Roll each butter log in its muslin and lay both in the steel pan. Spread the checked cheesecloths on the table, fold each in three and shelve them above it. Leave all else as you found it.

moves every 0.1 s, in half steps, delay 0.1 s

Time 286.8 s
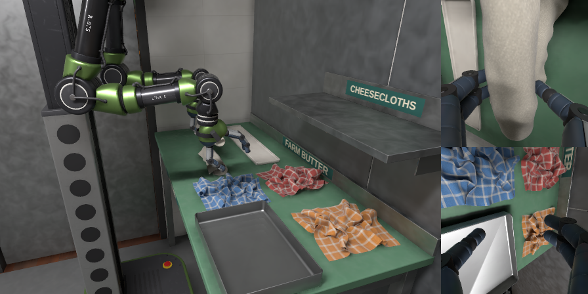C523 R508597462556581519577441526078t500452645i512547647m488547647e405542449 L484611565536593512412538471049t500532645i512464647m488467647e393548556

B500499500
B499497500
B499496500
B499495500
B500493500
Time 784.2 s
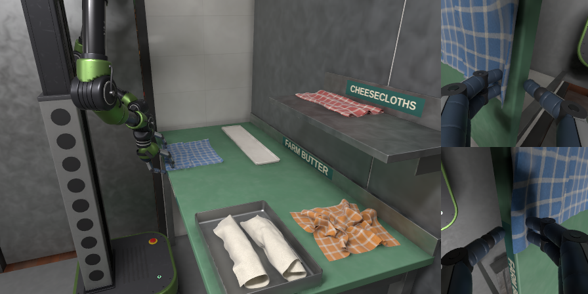C523 R439647544559579519575438524026t500479645i512522647m488523647e407546466 L422647600559578519426562475026t500520645i512477647m488476647e337541616

R495498497t500504500i500494500m500494500 Lt500497500i500506500m500506500
R495498497t500504499i500496499m500496499 L494498499i500506500m500506500
R495498497t500509496i500492497m500492497 L494498499t500496500i500507500m500506500
Rt500502499i500496499m500496499 L494498499t500499500i500504499m500503499
R495498497t500506498i500493498m500493498 L494498499t500493497i500508497m500507497
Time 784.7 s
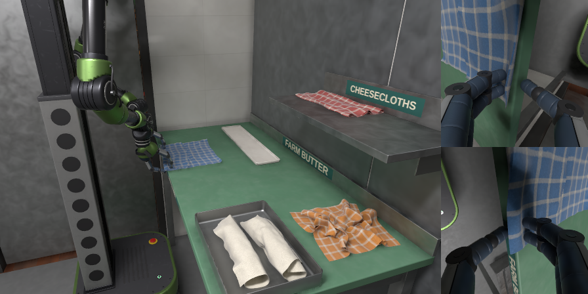C523 R438646544559579519575438524015t500485645i512518647m488518647e408546465 L421646599559578519426562475018t500516645i512481648m488481648e337540618

Rt500511495i500489496m500489496 L496498499t500497500i500507499m500506499
R496498499t500517492i500484494m500484494 L496498499t500496501
R496498499m500485494 L496498499i500505500m500504501
R495500497t500509496m500488496 L494498499t500496500i500507499m500505500
R495500497i500490496m500488496 L494498499t500494500i500507499m500506500
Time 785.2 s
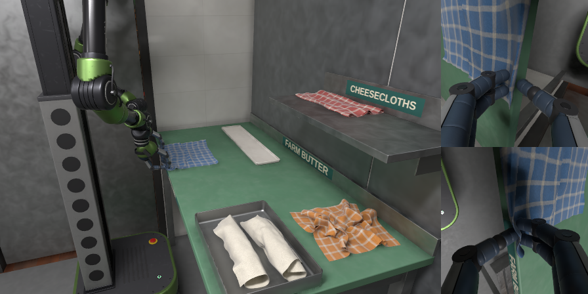C523 R437645544559579519575438524000t500497639i512509644m488511644e409546465 L420646599559579519425562475009t500511646i512485648m488485647e336540619

R497500497t500508497i500490496 Li500507499m500507499
Ri500489496 Lt500494500i500507499m500508499
Lt500493499i500503499m500503499
Rt500509496m500488496 Lt500492496i500508497m500508497
Ri500488495m500488495 Lt500491496i500509497m500509497
Rm500487495 L500502500
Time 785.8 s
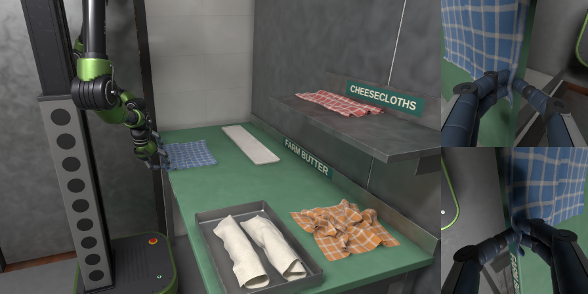C523 R437645544559579519575438524000t500497640i512509645m488510645e409545464 L420645599559578519426562475001t500506646i512488648m488487648e336539620

Rt500510495 Li500509497
hold
Lm500509497
hold
R500500498 L500502500
R500494498 L498494500
R500484498 L498486498
R500470498i500488495 L496472499
R498460498 L496460499
R495454497 L492454500t500493497i500508497m500507497
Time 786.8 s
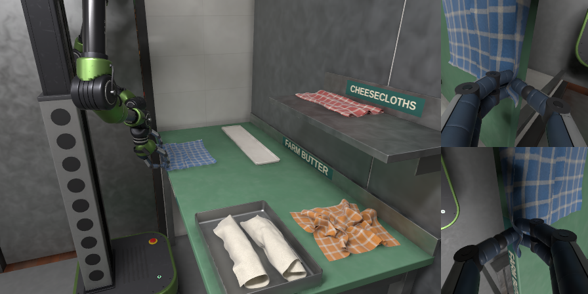C523 R437643544559579519575438524000t500497641i512508645m488509645e409545463 L420643599559579519425562475000t500504646i512491647m488491647e335539621

R493452497 L489452498t500492496
R494452499498500500500m500487495 L487452497500500502500i500509497m500508497
R494452499498500502500 L485452497t500491495i500509496
R496452499i500487495 L487452499498500502500t500490495i500510496m500509496
R496452501i500487494 L485452499t500489495m500510496
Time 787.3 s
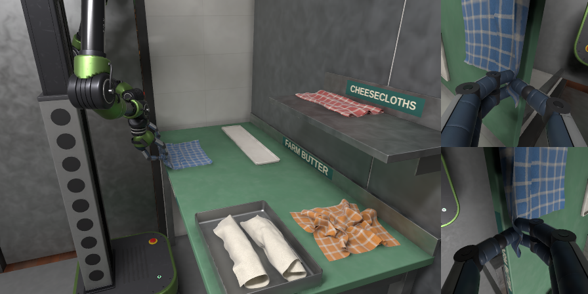C523 R435633543558579519575439525000t500497641i512508645m488508645e409543459 L417633598558579519425561475000t500504645i512491647m488492647e331535625

R496452499t500511494m500487494 L487452499t500488494i500511495
R494452499t500512494 L489452498500500502500t500487494i500512495m500511496
R496452499498500502500 L494452499t500487493m500511495
R496452499 L494452499500500502500t500486492i500513494m500512494
R496452499 L494450499t500485492
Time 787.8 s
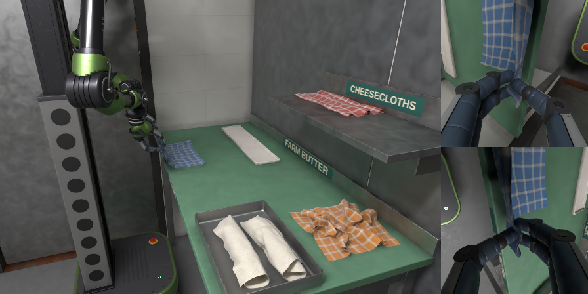C523 R434622544557580519576440525000t500497641i512508645m488508645e409542455 L415622598557580518424560475000t500504645i512491647m488492647e327531629

R496452499 L494452499t500484491i500514493m500513494
R498458498 L496458501500500502500i500515493
R498468498500500502500 L498468500t500483491m500514494
R500482498 L500480500t500482490i500516493m500515493
R500492500
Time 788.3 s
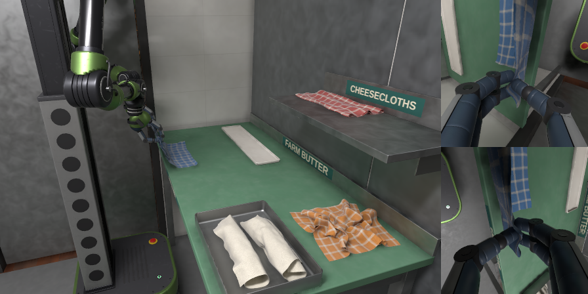C523 R433613543556581518577441525000t500497641i512508645m488508645e409541453 L414613598556581518423559475000t500504645i512492647m488492647e325529631

L500498500500500500500t500481489i500517492m500516493
Lt500480488m500516492
Li500518491
hold
Lm500516492
hold
L500500502
R504504501 L505504503498500502500
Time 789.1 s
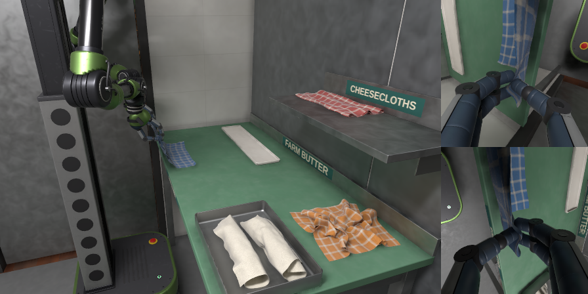C523 R433612543556581518577441525000t500497641i512508645m488508645e409541453 L414612598556581518423559475000t500504645i512492647m488493646e325528632

R509508504498500502500 L512508506
R518516506497500507500 L523516509497500507500
R522520507496500509500 L529520512498500509500
R526524508496500511500 L534524513496500511500
R529526510496500511500 L534526513496500511500
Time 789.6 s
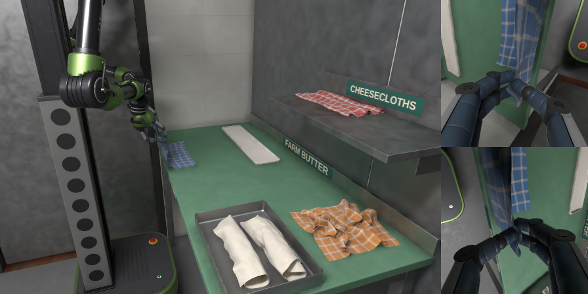C523 R436615545553583517579445526000t500497641i512508645m488508645e406542456 L417615600553583517421555474000t500504645i512492647m488493646e323531620

R529526512496500511500 L536526514496500511500
R529526512496500511500 L536526514496500511500
R529526512497500513500 L536526514497500513500
R529526510495500515500 L536526513496500517500
R531526509494500520500 L536526513494500520500
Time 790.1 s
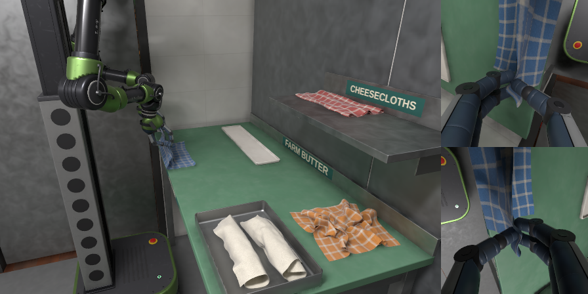C523 R442620547545588515584453528000t500497641i512508645m488508645e400545465 L425621602545588514416547473000t500504645i512492647m488493646e330538606

R531526509493500522500 L536526513493500522500
R531528509493500522500 L536526513493500522500
R531528509493500522500 L536528513493500522500
R531528509493500522500 L535528511493500522500
R531528509493502522500 L533528511493500522500
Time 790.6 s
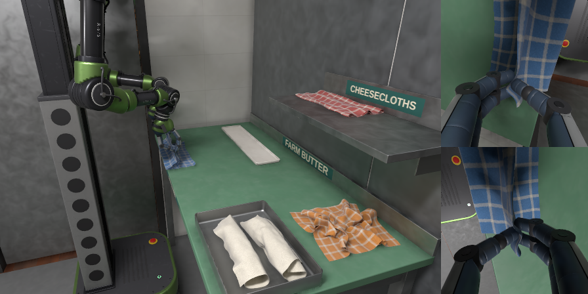C523 R448627549530595510590468530000t500497641i512508645m488508645e400548477 L432627605531595509410532471000t500504645i512492647m488493646e346545600

R528528508492500520500 L533530511493500522500
R528530508492500520500 L531530511495500522500
R526530508492500520500 L531532509495500522500
R526532508492500520500 L529532510495500522500
R526532506494500520500 L529532510494500520500
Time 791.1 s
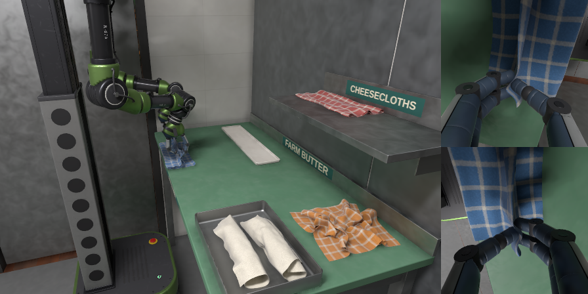C523 R454633551515599505594484531000t500497641i512508645m488508645e407551490 L439633607515599504406516470000t500504645i512492647m488493646e363550600

R524532507494500520500 L529532510494500520500
R522528505496500517500 L522528507495500515500
R515522505495500513500 L517522504497500513500
L509512502
R502504500 L502504502499500504500
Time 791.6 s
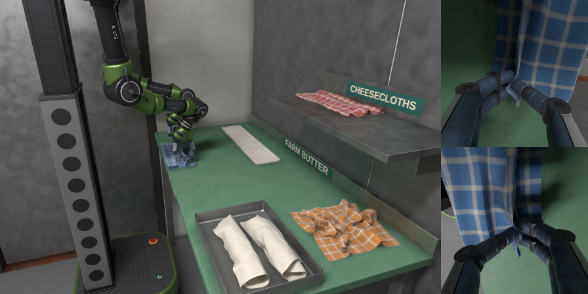C523 R459640553502600501595498531000t500497641i512508645m488508645e417551501 L444640608503600501405503469000t500504645i512492647m488493646e379551602

Li500517492
hold
hold
L500500500
R502500500
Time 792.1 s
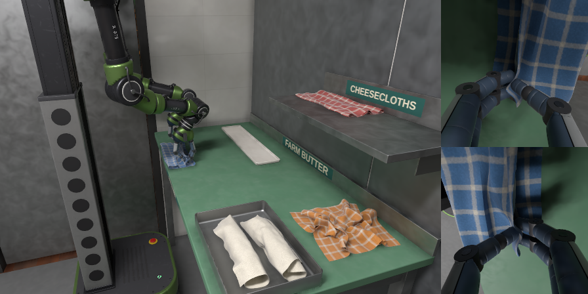C523 R459640552502600500595498531000t500497641i512508645m488508645e418551502 L444640609502600500405502469000t500504645i512492647m488493646e381551602

R504500501 L502500502
R509502502 L504500501
R511502502 L504500501
R509500502 L504500501
hold
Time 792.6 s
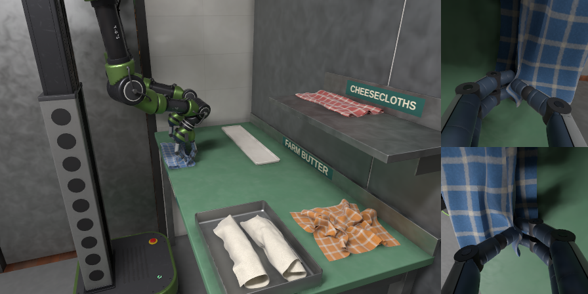C523 R461640553502600500595498531000t500497641i512508645m488508645e419551503 L445640609501600500405501469000t500504645i512492647m488493646e382551602

hold
R500500498
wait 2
R500500500i500487494 L500500500
R502500500t500506497i500491496m500491496 L502500502t500487492i500513494m500512494
R504500501t500496502i500500499m500500499 L505500503t500501498i500502498m500501498
R506500501t500488504i500506501m500506501 L505500503t500507501i500498500m500498500
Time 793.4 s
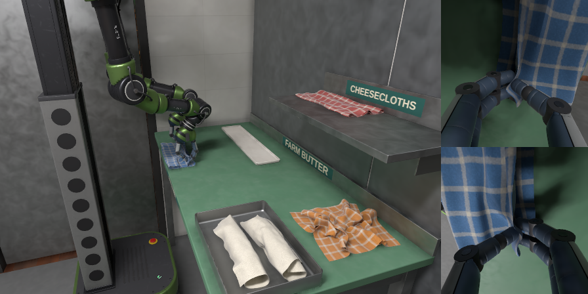C523 R461640553502600500595498531000t500497641i512508645m488508646e420551504 L445640609502600500405502469000t500504645i512492647m488493646e382551602

R507500503t500484504i500510501m500510501 L507500503t500515501i500490500m500489500
R507498503t500487503i500508501m500507501 L506500501t500511502i500493501m500492501
R509498502t500490501i500508500m500508500 L509500502t500512501i500489501m500489501
R509498502t500496500i500504500m500504500 L509498502t500504500i500496500m500496500
R509500504t500495500i500506500m500506500 L511498504t500506500i500493500m500493500
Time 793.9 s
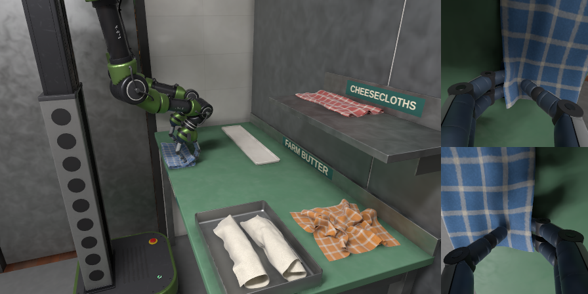C523 R463640554502600500595498531019t500481645i512517646m488517646e421551505 L447641610501600500405501469016t500518646i512484647m488484646e384551603

R509500504 L511498502i500495500
R511500504i500503500 L511500504500500498500
R513498503 L511500504
R515498505502500498500 L513500505
R518498506 L515498505502500498500
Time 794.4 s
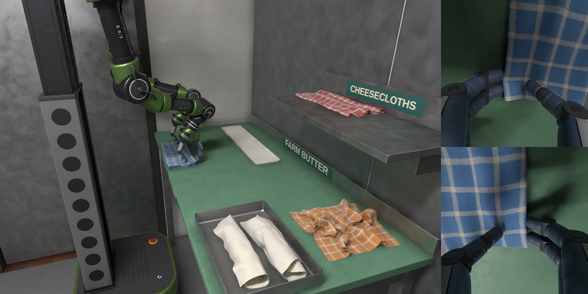C523 R466641555502600500595498531030t500476645i512523646m488523646e423550506 L450641611502600500405502469029t500524646i512477647m488477646e386551603

R520500506 L517498504
R520500506500500498500 L515498505502500498500
L511500502
hold
L502498500
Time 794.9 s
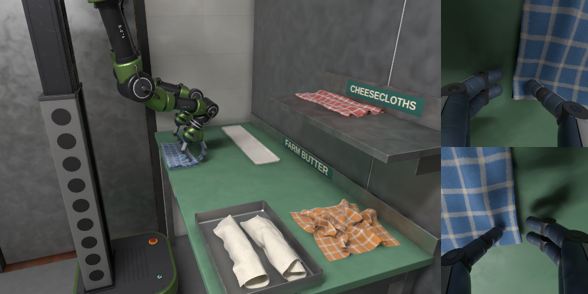C523 R470641556503600501595497531030t500476645i512523646m488523646e426550509 L453641612503600501405503469029t500524646i512477647m488477646e389551604

hold
hold
hold
R496486499503500495500m500501500 L495486497501500496500t500501500i500499500m500499500
R489472496504500491500t500498500i500502500m500502500 L488474494502500491500t500502500i500498500m500498500
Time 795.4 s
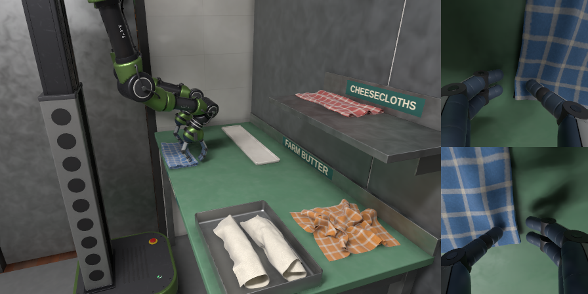C523 R470641556503600501595497531030t500476645i512523646m488523646e426550509 L454641612503600501405504469029t500524646i512477647m488477646e390551604

R478460495506500482500 L479460490505500485500
R468456493507500478500t500497500i500503500m500503500 L468456487507500478500t500503500i500497500m500497500
R457462491508500474500 L459462481508500474500
R450474489508500472500t500497500i500503500m500503500 L450474478510500471500t500503500i500497500m500497500
R442486486510500471500 L443486474510500471500
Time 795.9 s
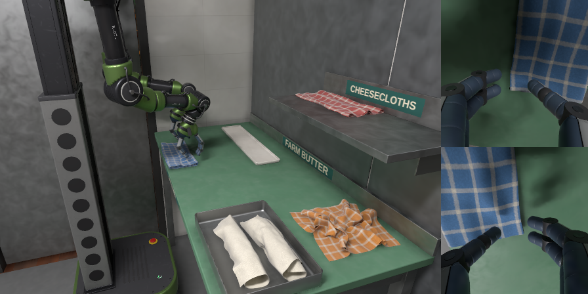C523 R466633555515599505594484531035t500473645i512526646m488526646e415551499 L450634610515599504406516470035t500527646i512474647m488474646e375551601

R437492485509500469500t500497500i500503500m500503500 L437492473509500469500t500503500i500497500m500497500
R433494486511500469500 L432496472509500469500
R431496485511500469500t500497500i500503500m500503500 L428496473509500469500t500503500i500497500m500497500
R428502481510500471500t500498500 L428502473509500469500
R427508477510500473500t500498500i500502500m500502500 L428508473508500472500t500502500i500498500m500498500
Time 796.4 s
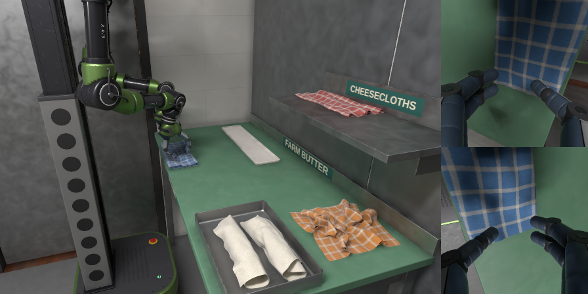C523 R453631553537592511588461529043t500469646i512529647m488529647e403550482 L437632604536593512412538471042t500530646i512471647m488471647e350547601

R431520476509500475500 L433518476508500474500
R440530479509500475500t500499500i500502500m500502500 L440528481508500474500t500501500i500499500m500498500
R458542485508498480500t500499500i500501500m500501500 L459540489507500478500m500499500
R477550491507498484500 L476550493504500481500
R491558498506498488500 L491558498501500487500
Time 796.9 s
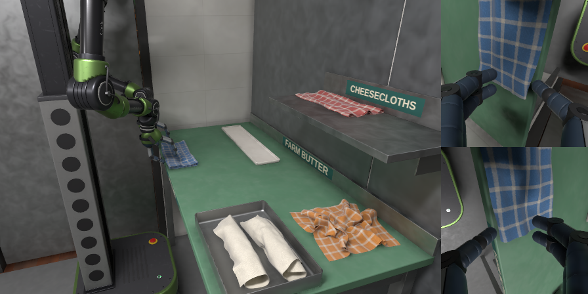C523 R440635549554583516578444526047t500467645i512532647m488532647e406546467 L424636600553583518421556474046t500532646i512469647m488468647e334539613

R498562498505500493500 L496562499502500491500
R500556500 L500556498
R500542500 L498544498
R500524498 L500526500
hold
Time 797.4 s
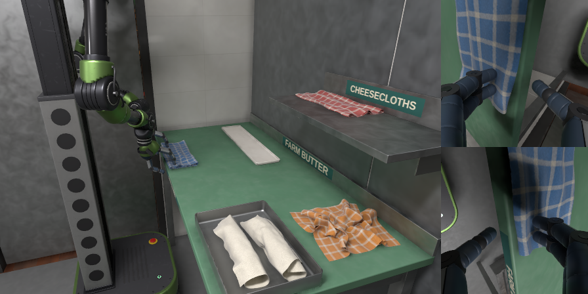C523 R439647548559579519575438524047t500467645i512532647m488532647e408547470 L423647600559579519425562475047t500532646i512469647m488468647e338541616

hold
R500502500
R500502500 Li500501499
hold
hold
Rt500502500i500498500m500498500 L500500500t500497499i500502500m500502500
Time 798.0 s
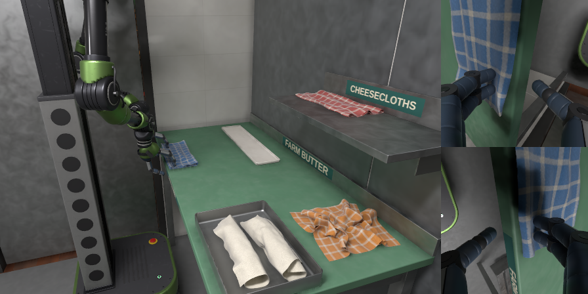C523 R439648548559579519575438524048t500467645i512533647m488533647e408547470 L423649600559578519426562475048t500532646i512467646m488467646e339541616

R502500502t500507498i500495499m500495499 Lt500493498i500505499m500505499
Rt500501500i500499500m500499500 L502498500t500498499i500501500m500501500
R502498502t500507499i500494499m500494499 Lt500493499i500505500m500506500
R500498500t500501501i500497500m500497500 L498498500t500500501i500502501m500503501
R498496498t500503500i500496500m500496500 Lt500498501i500504500m500504500
Rt500501501i500496501m500496501 L494498499i500505500m500505500
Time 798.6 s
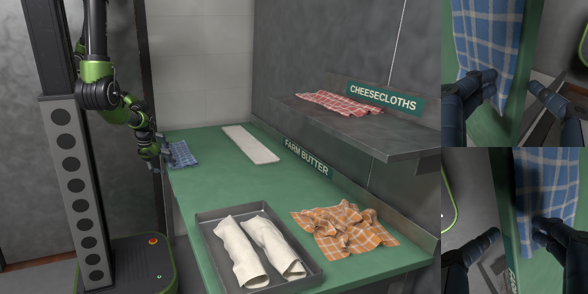C523 R439648548559579519575438524040t500473645i512530646m488531646e408547470 L424648600559578519426562475039t500526645i512470646m488470647e339541615

R496496499t500503500i500496500m500496500 L496496499t500497501m500506500
R496496499i500495500m500495500 L494496499t500498500i500505500
Rt500504500i500494500m500494500 L496496499t500496500i500505500m500506500
R496498499i500495500 L495498497i500505500m500506500
R495498497t500504500i500495500m500495500 L495498497t500496500i500505500m500506500
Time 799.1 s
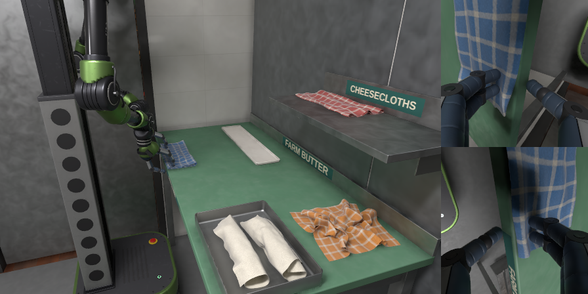C523 R438647548559579519575438524033t500476645i512526647m488526647e409547469 L423647600559579519425562475033t500524646i512474647m488473647e338541616

R495498497i500494499m500494499 L496498499i500505500m500506499
R495498497t500503500i500494499m500494499 L496498499t500497499i500503499m500504499
R495498497i500494499m500494499 L496498499t500491497i500508498m500509497
R495498497t500504500m500495500 L496498499t500496500i500506500m500506500
R495498497t500503500i500495500m500495500 L496496499m500505500
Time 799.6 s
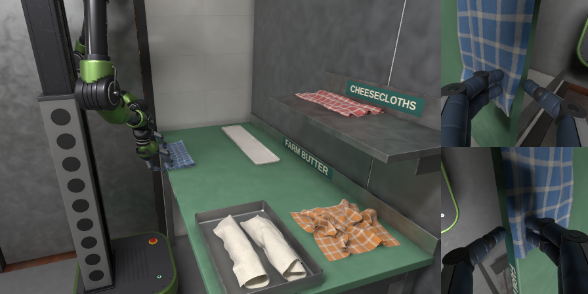C523 R438647548559579519575438524024t500481645i512521647m488522647e409547469 L422647599559579519425562475022t500518645i512478646m488478647e338541618

R495498497t500504500i500495500m500495500 L494498499t500499501i500504500m500504500
R496498499i500495500m500494499 L495498497i500506500m500506500
R496498499t500503500i500494499m500494499 L495498497t500496498i500505498m500505498
R495498497i500494499m500494499 L496498499t500490496i500510497m500510497
R495498497t500504500i500494499m500494499 L496498499t500497501i500507500m500506500
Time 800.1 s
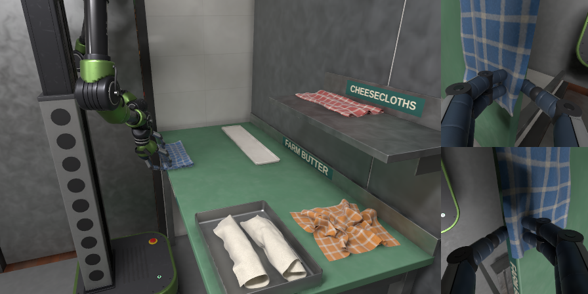C523 R437646548559579519575438524015t500485645i512517647m488518647e410547468 L421646599559579519425562475014t500514645i512483647m488483647e337540619

R497498497i500494500 L496496499i500504500
R497498497t500504500m500495500 L494498499t500506502i500505500m500504500
R495498497t500505500i500494500m500495500 L494498499i500507499m500507499
R495498497i500493499m500495500 L496498499t500503500m500507499
Rt500505500i500492499m500494499 Li500506499
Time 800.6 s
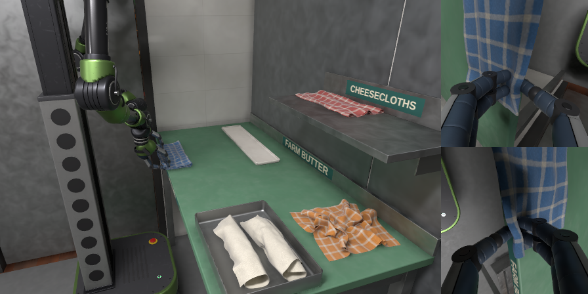C523 R436645547559579519575438524005t500490645i512513648m488513647e410546467 L420645599559579519425562475009t500514645i512488647m488487647e337540620

Rt500505500i500496499m500493500 Li500507499m500507499
Rt500506499m500493499 Lm500507499
Rt500504498i500494497m500496498 Li500507499m500504499
R500502500t500512494i500486495m500489495 Lt500492497i500508496m500508496
Rt500519490i500481492m500483492 Lt500484493i500514493m500514493
Rt500523487i500478490m500479490 Lt500479490i500519491m500518491
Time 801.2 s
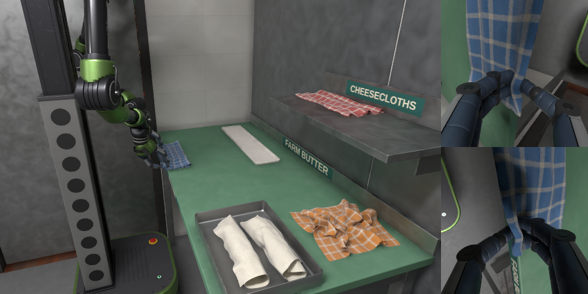C523 R436645547559579519575438524000t500494646i512511648m488511648e410546467 L420645599559578519426562475004t500513645i512492647m488492647e337539621

Rm500480491 Li500517492
Rt500520488 Lt500486493
hold
hold
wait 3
R502492498500500498500 L498494500
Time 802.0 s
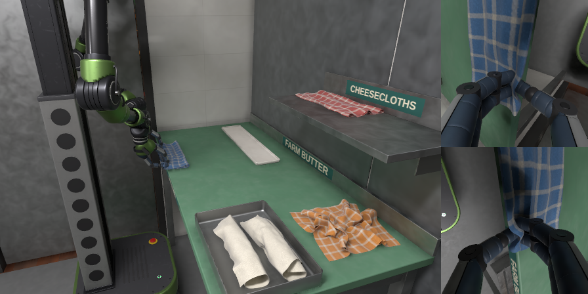C523 R435644547559579519575438524000t500498644i512509647m488510647e410546467 L420644598559578519426562475000t500507642i512493646m488492646e337539621

R503478497 L498480502500500500500
R506458499501500496500 L503460503501500496500
R509442502503500493500 L509444504503500493500
R515434503502500491500 L515434505502500491500
R522432505502500489500 L522432507502500491500
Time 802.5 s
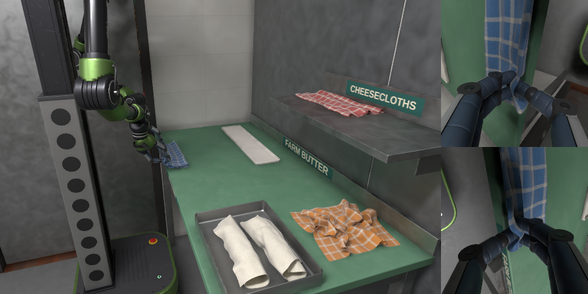C523 R437637548561577520573436524000t500498644i512509647m488509647e410545464 L421637599561577520427564476000t500507642i512494646m488495646e334538622

R528434508504500489500 L526434508504500489500
R533434511504500489500 L531434511504500489500
R536436513504500489500 L533436511504500489500
R538436512504500489500 L534436513504500489500
R537438510504500489500 L536438513504500489500
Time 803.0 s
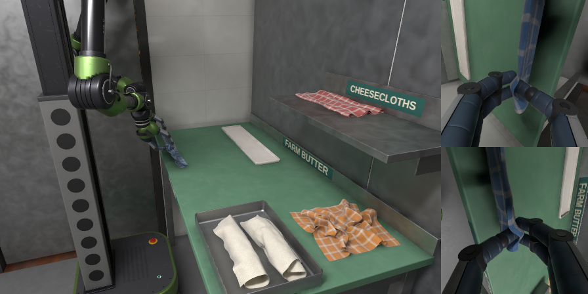C523 R443623550566572522568430522000t500498644i512509647m488509647e408544461 L427623601566572521432570477000t500507642i512494646m488495646e329535621

R537438510504500489500 L538438512504500489500
R538440512504500489500 L538438512504500489500
R540440512504500489500 L540438512506500488500
R540440512503502487500 L540440514506500488500
R540440512503502487500 L540440514506500488500
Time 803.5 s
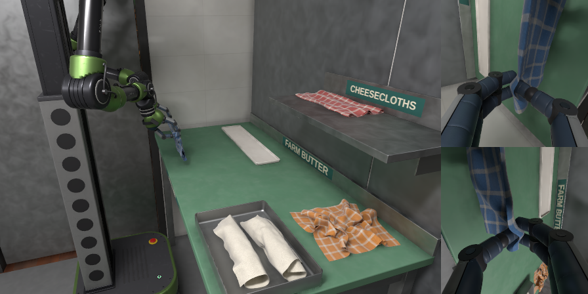C523 R451609552571566524563425521000t500498644i512509647m488509647e405543460 L435610604572566523438575479000t500507642i512494646m488495646e327534616

R540440514503500487500 L538440514504500489500
R540440512504500489500 L538440514504500489500
R540438512504500489500 L538440514504500489500
R538438512504500489500 L540440514504500489500
R538440512504500489500 L538440512504500489500
